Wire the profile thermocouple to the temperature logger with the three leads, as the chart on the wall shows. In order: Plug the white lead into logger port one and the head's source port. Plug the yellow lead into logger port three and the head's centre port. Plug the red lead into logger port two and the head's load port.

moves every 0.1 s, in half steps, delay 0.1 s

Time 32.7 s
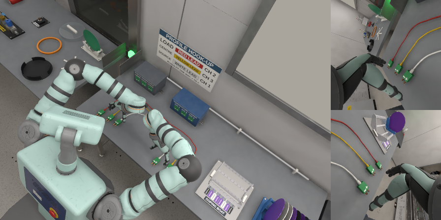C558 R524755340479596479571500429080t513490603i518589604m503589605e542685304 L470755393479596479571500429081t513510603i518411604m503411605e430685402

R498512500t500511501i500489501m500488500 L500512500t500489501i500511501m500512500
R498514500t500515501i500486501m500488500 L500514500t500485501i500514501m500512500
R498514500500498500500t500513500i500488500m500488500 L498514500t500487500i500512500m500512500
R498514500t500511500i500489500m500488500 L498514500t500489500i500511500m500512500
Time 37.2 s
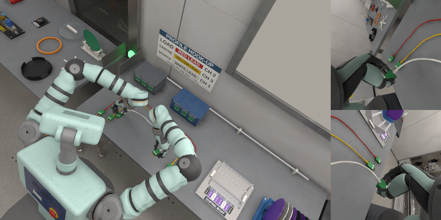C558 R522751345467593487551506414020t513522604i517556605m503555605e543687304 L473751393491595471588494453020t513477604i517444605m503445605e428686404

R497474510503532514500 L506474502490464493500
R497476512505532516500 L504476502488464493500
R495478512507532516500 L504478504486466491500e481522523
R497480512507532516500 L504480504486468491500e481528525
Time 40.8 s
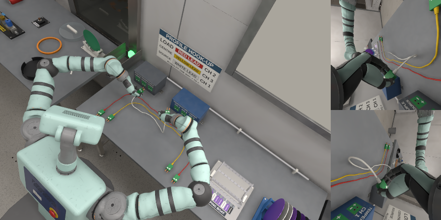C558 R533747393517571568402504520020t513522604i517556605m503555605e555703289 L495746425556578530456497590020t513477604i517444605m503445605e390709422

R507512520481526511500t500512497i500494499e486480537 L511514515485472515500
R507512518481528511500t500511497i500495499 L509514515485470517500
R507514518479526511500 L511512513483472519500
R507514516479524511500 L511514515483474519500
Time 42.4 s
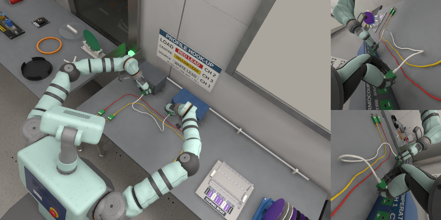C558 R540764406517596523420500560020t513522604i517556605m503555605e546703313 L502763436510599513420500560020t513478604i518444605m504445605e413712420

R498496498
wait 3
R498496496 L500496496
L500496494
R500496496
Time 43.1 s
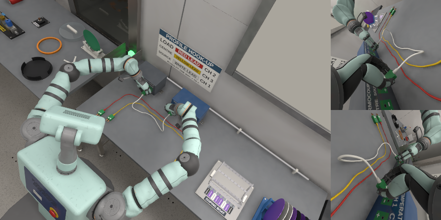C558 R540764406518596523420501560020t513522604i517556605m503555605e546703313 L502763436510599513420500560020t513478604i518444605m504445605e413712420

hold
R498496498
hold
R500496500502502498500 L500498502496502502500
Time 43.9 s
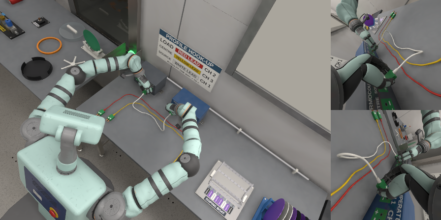C558 R543764407521594527421500561020t513522604i517556605m503555605e546703312 L504763439505600505423501564020t513477604i518444605m504445605e423715417

R508498506502498496500 L504496506500504500500t501484496i499509498m500507498
R506498506502498496500 L504498506t500489497i499505498m500505498
R506496506m500494498 L504498508502502498500
R508498506502498500500t498513497i500493499 Lt500489497i500507498m500507498
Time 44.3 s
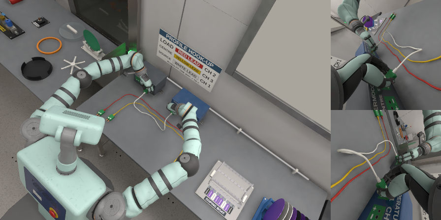C558 R544764408523593529420501560020t514522604i517556605m504555605e546704313 L505763441506600504425501566020t513477604i517444605m504444605e429716414

R506500506t497514496i500492498m500493497 L500500504t500487496i500508498m500508497
Rt496515495 Lt500485496i500509498
hold
hold
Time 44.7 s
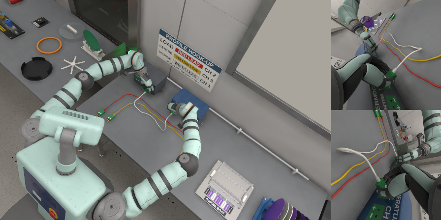C558 R544764409522593530420500559020t515522604i518555605m504554604e546705314 L506763441506600504425501566020t514477604i518444605m504444605e430717414

R500498500 L502500504504504496500
R494498496500502498500 L504500508508506492500
R490498493498502496500 L500498502508500494500
R488496491498502496500 L496496498504496496500
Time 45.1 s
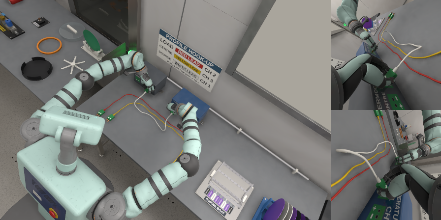C558 R544764408524593529420502560020t512522604i518555605m503555605e546704313 L507763442509599508427501568020t515476604i518444605m504444605e428716414

R490496493498502498500t498510498i500496499m501494498
L496498498502498498500
Rt499510498
Rt500511498
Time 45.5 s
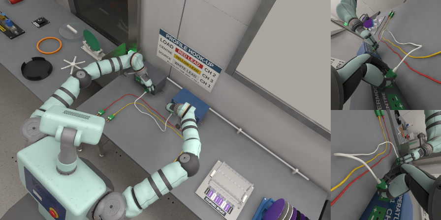C558 R543764407525593528421503561021t511522604i518555605m504556605e546702313 L507763442510599509426501567020t515476604i518444605m504444605e426716416

hold
Lt497486496
Lt498489497i499507499m500506498
Rt502511497 Lt499496499i500502499m500502499
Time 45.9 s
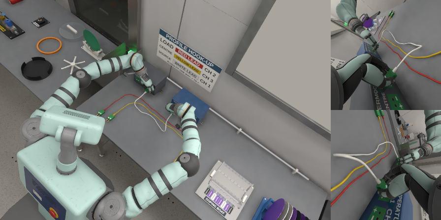C558 R543764407525593528421503561021t511522605i518555605m504556605e546702312 L506763442510599509426501567020t514477604i518444605m504444606e426716416

Lt500501500i500499500m500499500
Lt500501500i500499500m500499500
Lt500502500i500498500m500498500
Lt500502500i500498500m500498500
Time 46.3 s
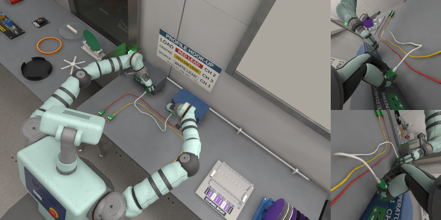C558 R543764408525593528421503561021t512522604i518555605m504556605e546702312 L507763442510599509426501567024t515478604i518441605m504442606e426716416

Lt500506500i500494500m500494500
Lt499505500i500495500
Li500498500
Lt498502500m499499499
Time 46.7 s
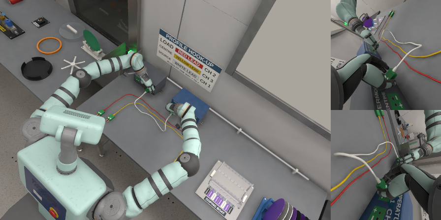C558 R543764408525593528421503561021t512522604i518555605m504556605e546702312 L507763442510599509426501567034t514483604i518436605m504437606e426716416

R498496498502502500500
R498498498502510504500 L496500494506496494500
R498498498504516508500 L494502492515494491500
R498496498504516508500 L490500491517494487500
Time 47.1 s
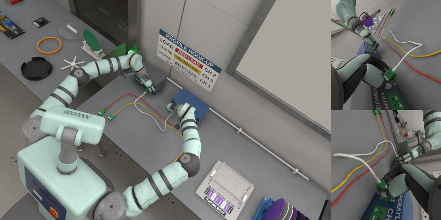C558 R543764408523593528425499566021t512522604i518555605m504556605e546702311 L506764442513598515424500565035t513484604i518437605m503437605e421715418

R500496500504512506500 L492500492517494487500
R504498504504506502500
R508498504 L498498496
R508498506502498498500
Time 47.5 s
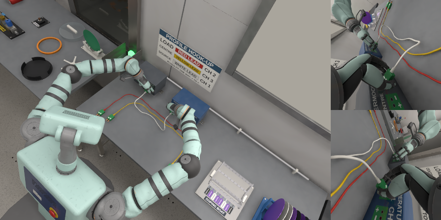C558 R544764409522593528429496570021t512522604i518555605m504556605e547703311 L506764442518596522422500563035t513484604i518437605m503437605e414714420

R506498506504496498500
R506498504t501512497i499494499
Rt501514496i499493498m499492497
Rt501515496i499492498
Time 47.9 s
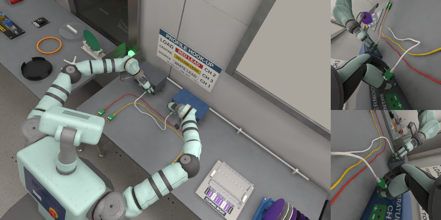C558 R544764410522593530427495569020t514523604i518555605m504556605e547704312 L506764442518596522422500563035t513484604i518437605m503437605e415714420

Rt500515496
hold
Rt500514496
hold
L500498498
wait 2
Rt500518494i500488496m501490496 Lt500497500i500503500m500502500
Rt502531486i500480492m501485494 Lt500495500i500505500m500504500
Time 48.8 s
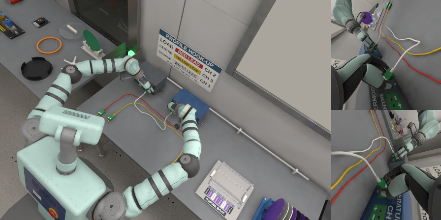C558 R544764410522593530427495568020t514523604i517555605m504556605e547704312 L506764442518596522423500563034t513484604i518438605m503437605e415714420

Rt504539478i499474487m500482491 Lt500495500i500505500m500504500
Rt504540478i498474487m500482491 Lt500495500i500505500m500504500
Ri497473487m500481491 Lt500496500i500505500m500504500
Rt504540477m501481491 Lt500496500i500499500m500504500
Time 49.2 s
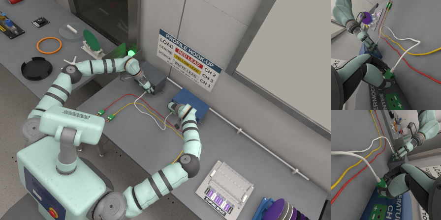C558 R544764410522593530427495569018t514524604i519555605m502555605e547704312 L506764442518596522423500563023t513478605i518443606m503442605e415714420

Lt500501500i500499500m500504501
Lt501485495i499512496m500504498
Lt503469486i499523491m500510495
Lt506459476i499529486m501515493
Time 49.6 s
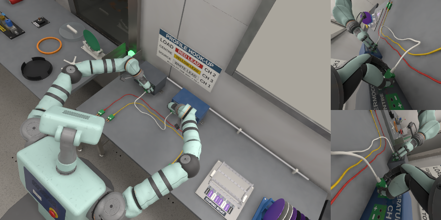C558 R544764410522593530427495569018t513524604i519555605m503555605e547704312 L506764442518596522423500563019t513476604i518444605m503444605e415714420

Lm501514494
R504498500500498498500 L500498498502500498500i499529487
R504498500500496498500 L500498498502502498500m500515494
R504498502502496498500 Lt505461477i499529486
R504496502502496498500 L500498500500502500500
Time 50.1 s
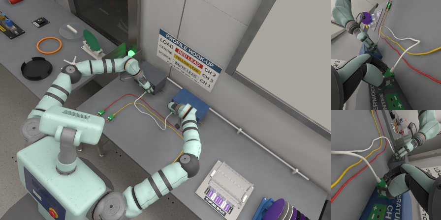C558 R545764410522593530426496567018t513524604i518555605m503555605e547705312 L506764442519596523423500564018t514474604i517444605m503443605e415715420

R504496502500494498500 L500498500502504500500
R506498502500494498500 L500498500
R508498504502496498500 L500498502502504498500
R508498504502494498500 L502498504502506498500
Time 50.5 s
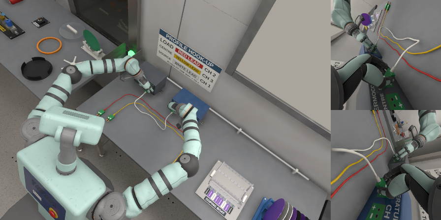C558 R545764410522592531423497564018t514524604i519555605m503555605e546706313 L506764442520595523424500566018t514475604i519444605m503444605e415715420

R514500509504490496500 L503500510504508498500
R519502513506488496500 L507502516504512496500
R521502513506486496500t501540478 L507502520504514496500
R521504513506488496500t502540476i498472486m501484493 L509504521504512496500
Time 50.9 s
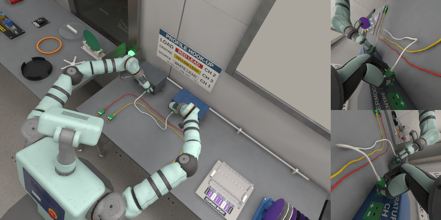C558 R546764411521591535418497557018t517525604i519555605m503555605e546710315 L506764443524594523430500571018t516474604i519444605m503444605e418717419

R515504511504498498500 L507504516504502498500t501463478i497531485m501515493
R511504511500510500500 L507504512500492500500t501463478m501514494
R506502506494516502500 L502502504496486504500
R500500502492516506500 L498500498494484508500
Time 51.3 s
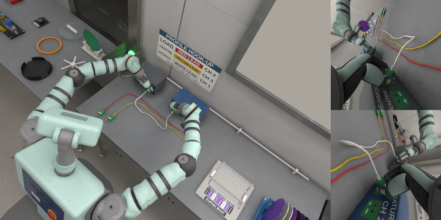C558 R547764412521591536418497557017t518526604i518556605m502555605e546709316 L507764444524594523430500572018t518473603i519443605m505443605e419717419

R500500502 L498500498494488506500
R502500502498504502500
Lt504462477i498530486
L500498500
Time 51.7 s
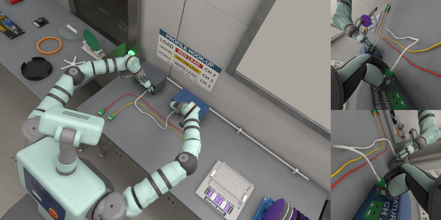C558 R546764412520593531421497561018t516525604i517555605m502555605e546708316 L507764443520596521426501567018t516474604i518443605m505443605e418716419

Rt502532485i500478491m502487495 Lt503469485i498524491m499511496
Rt501512497i500492498m501495499 Lt501489497i499508498m500504499
Rt500499500i499500500m499500500 Lt500501500i501500500m501500500
Ri496502500m499501500 Li503499500m501499500
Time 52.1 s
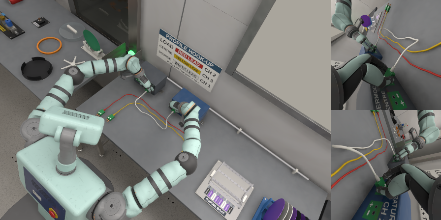C558 R547764412520593531421497562020t517523604i519556605m502556605e545708316 L507764443520596521426501567021t516475604i517442606m504442605e418716419

Rt499499500i498502500m499502500 Lt500501500i501498500m500498500
Rt499499500i499502500m500503500 Lt500501500i501498500m500498500
Rt499494500i500505500m500506501 Lt499507500i500495500m500495500
Rt497490500i500508500m500511501 Lt498511500i500493500m500492500
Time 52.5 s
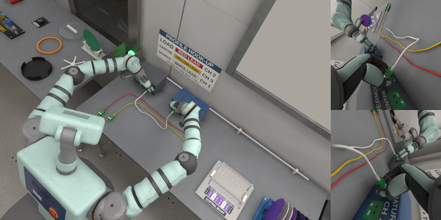C558 R547764412520593531422497562028t516519604i517561605m503558604e546708315 L507764444520596521426500567030t515480604i518437606m505438605e418716419

Rt497492500i500505500m501512501 Lt498509500i500495500m499495500
Rt497497500m501512501 Lt498504501i500499500m499499500
R496494498m501508500 L496494496
R492476492500498498500 L492478492502504500500t499500500
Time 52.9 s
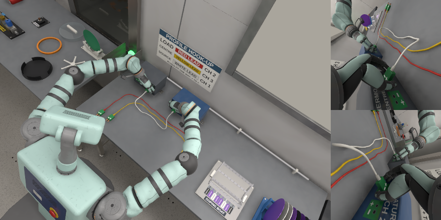C558 R547764412520593531422497562041t513513604i517565605m504570605e546708315 L507764444520596521426500567039t514486605i518435606m504435605e417716419

R491456483498494498500m500499500 L489458485502508502500
R489446475498486496500m500494500 L483446479504516502500
R486448469496476496500 L479446475506524502500
R490458469494470494500m500496500 L479458479506530504500
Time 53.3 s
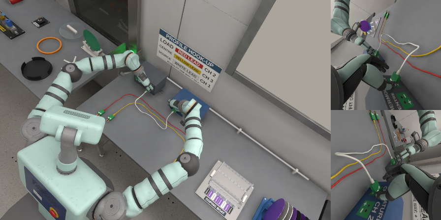C558 R545754408520593532415500553039t513514604i517565605m504567605e546702312 L504754440521595522434497575038t513486604i518435606m504435605e415709419

R491468473492466492500 L481470481508534504500
R493476474493464490500 L481478481508534504500
R492480471495464490500 L479480483510534505500
R494480470497466488500 L479480481512536505500
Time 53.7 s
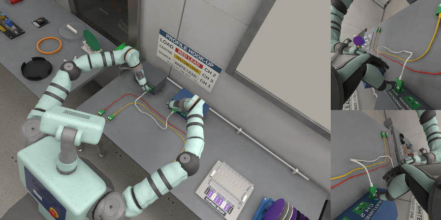C558 R543749402518593532405509529038t513514604i517565605m504565605e545699312 L500749437524594523456490589038t513486604i518435606m504435605e415706418

R494482466497466488500 L479482479512536503500
R494486466495466488500 L479484477512534503500
R494486466497466486500 L479486477512534505500
R494488464497466486500 L477488479514534505500
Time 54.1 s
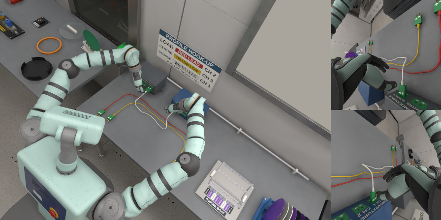C558 R542745394519591536402520499038t513514604i517565605m504565605e545695310 L495746432529593525485479597038t513486604i518435606m504435605e414702417

R496488462497466484500 L475488479514534505500
R496490462495466484500 L475490479514532505500
R494490462495468484500 L477490477516532505500
R494492462495468482500 L475492477516532505500
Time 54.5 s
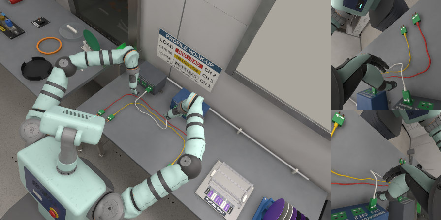C558 R542744387520590538408530477038t513514604i517565605m504565605e544691307 L491744428532591527507469595038t513486604i518435606m504435605e412698417

R496492460495468482500 L475492477514532505500e494478494
R496494458495468484500 L475494477514532507500
R494494458495468484500 L475494477516532507500
R496498460493468482500 L475498477516532507500
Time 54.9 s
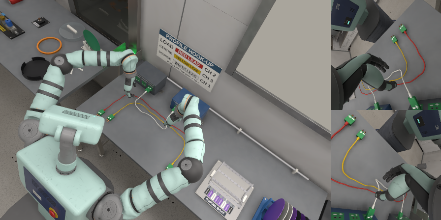C558 R541743378523589540421541454038t513514604i517565605m504565605e544687302 L486743423535589529532459586038t513486604i518435606m504435605e409693415

R496498460491468481500 L475498479514532509500
R496498460491468483500 L475498479513532511500
R496498458491470483500 L475498477513532511500
R498498458489470483500 L475498477513532511500
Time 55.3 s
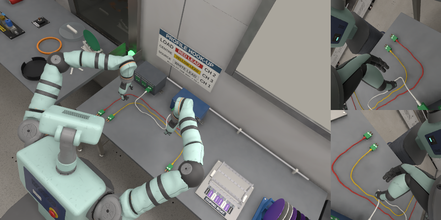C558 R541743370525588541441547434038t513514604i517565605m504565605e544682297 L481743419537588530554453570038t513486604i518435606m504435605e408689414

R498498460487468483500e488480495 L475500477511532513500
R496502462487468485500e486480497 L475502479511532513500
R496502462485470487500 L475502481509530513500
R498502462485470487500 L477502481507530514500
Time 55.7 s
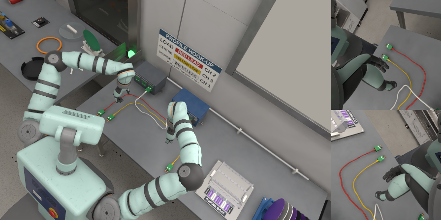C558 R541744361525589538465545418038t513514604i517565605m504565605e541678295 L475744414536589529573454550038t513486604i518435606m504435605e407685412

R498504462485468489500 L479502481507532516500
R498504464482468491500 L479504479505532516500
R498504466480468491500e498498504 L479504481505532516500
R498506466480468493500e504506502 L479506483503532518500
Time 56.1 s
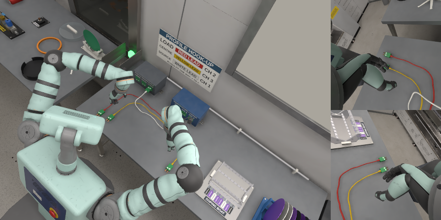C558 R540745353523592532490535407038t513514604i517565605m504565605e540676293 L471746410531592525588462528038t513486604i518435606m504435605e408682410

R500508468480470497500 L483506483499532518500
R500508470480470499500 L483508485499530518500
R500506472480470499500e504506504 L483508487499530518500
R499506474480470501500 L483506485495532518500
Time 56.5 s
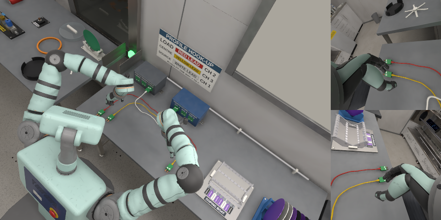C558 R540748346518596523513521403038t513514604i517565605m504565605e541676292 L467748407523596517597475505038t513486604i518435606m504435605e411680408

R499508474480470505500 L487506485493530518500
R499508476482470507500e504508504 L487508489493530518500
R499508480482470507500e508512504 L488510491491530518500
R501510482479470509500 L488510491489530517500
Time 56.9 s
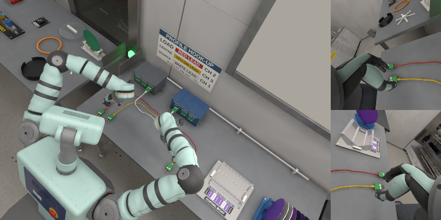C558 R540750341509599512535508407038t513514604i517565605m504565605e541677292 L464751404513599507598489483038t513486604i518435606m504435605e414678406

R501510482479470511500 L488508491487530515500
R499510484481470513500 L490510491485528515500
R499508486483472515500e508514506 L492510492485528515500
R501510486483472515500e510516505 L492512494485528515500
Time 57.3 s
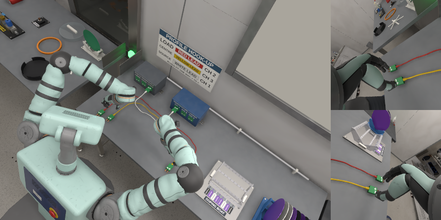C558 R540753337498600498555499417038t513514604i517565605m504565605e542678293 L462753402501600495592497462038t513486604i518435606m504435605e417678404

R503514488483472517500 L494512494483528515500
R501516488483474519500 L494516496481526513500
R499518488485476517500 L492520496481526513500
R499522490487478515500 L492524496483522511500
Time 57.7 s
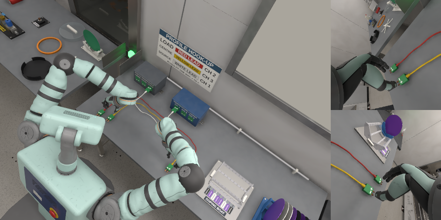C558 R541757334486598484571498430038t513514604i517565605m504565605e542679294 L460758401487598482583500444038t513486604i518435606m504435605e421679404

R500522492489482513500 L494522496487518509500
R498514494494490508500 L496514496494510506500
hold
hold
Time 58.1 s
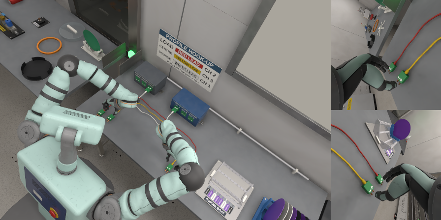C558 R541761333482596477577500437038t513514604i517565605m504565605e543681295 L459761400481596478577501437038t513486604i518435606m504435605e423681404

hold
hold
hold
R500498502 L498498502
hold
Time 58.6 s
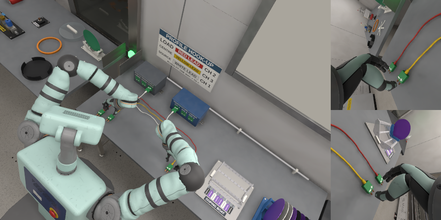C558 R541761333482596477577500437038t513514604i517565605m504565605e543681296 L459761400481596478578501437038t513486604i518435606m504435605e423681404

hold
hold
R500522502 L498522500
R500546506502500502500 L500546502498502498500
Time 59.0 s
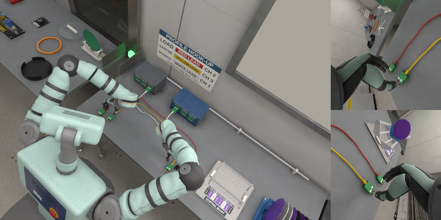C558 R541763333482596477577499437038t513514604i517565605m504565605e543682297 L459763400481596478578501437038t513486604i518435606m504435605e423683405

R500552506 L502552502
R500546502 L500544500
R498532498 L498532498
R498518498 L496518498
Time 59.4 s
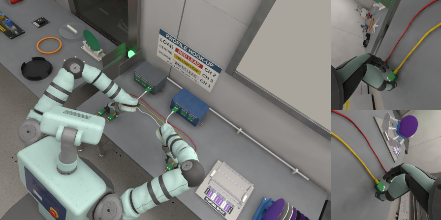C558 R541774334481595477577501437038t513514604i517565605m504565605e546688300 L460774401481595477577500436038t513486604i518435606m504435605e426690407

R498506498 L496508500
L498500500
hold
Ri501500500 Li499500500
Rt500502500i501497500m500497500 Lt500498500i500503500m500503500
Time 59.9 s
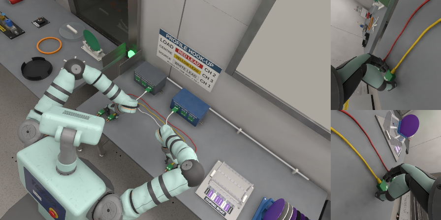C558 R541775334481596478577500437038t513514604i517564605m504565605e546689301 L460775401482596477577500436038t513486604i518435605m504435605e426690407

R496500498t500508500i501495500m500492500 Lt500492500i500505500m500505500
R496498496t500510500m500490500 Lt500490500m500505500
R496498496t500504500i500495500m500495500 Lt500496500i500506500m500505500
Rt500503500i500495500m500496500 Lt500497500i500506500m500505500
Rt500499500i500495500m499500500 Lt499498500i500507500m500505500
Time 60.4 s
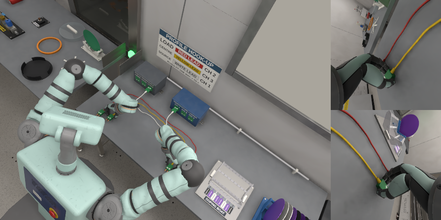C558 R541775334481596478577500437025t513521604i518561605m504557605e546689300 L460775401481596477577500436026t513479604i517438606m504441606e426690407

Rt500499500i500494500 Li500507500
Rt500503499i500498499m500498499 Lt500497499i500504499m500501499
Rt501510498i500495499m500496499 L500496498t501491497i500506498m500503498
R498486498t501516496i500491497m500494498 L500486498t501485495i500508497m500506497
